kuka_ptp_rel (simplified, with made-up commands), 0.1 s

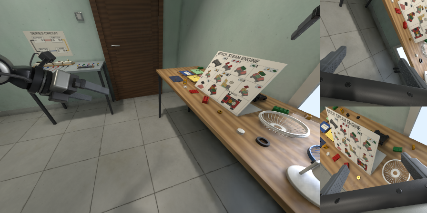R joints 121 59 -80 84 -110 90 37, 549 -412 1126, 72 -23 -66, -31 -95 0, 110. L joints 24 66 7 123 -91 77 30, 442 280 945, 63 -49 -61, -26 -87 43, 110. Torso joints 241. Base. Camera 128 11 1132, 82 9 -57, 11 -99 0

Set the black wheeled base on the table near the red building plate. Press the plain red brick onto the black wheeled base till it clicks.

R: PTP_REL {A1 -0.06, A2 -0.06, A3 -0.03, A4 -0.12, A5 -0.01, A6 -0.07, A7 -0.04}
L: PTP_REL {A1 0.42, A2 0.00, A3 -0.47, A4 -0.15, A5 -0.06, A6 -0.02, A7 0.04}
SET_base({forward 8.4, left 0.1, turn_left -0.21})
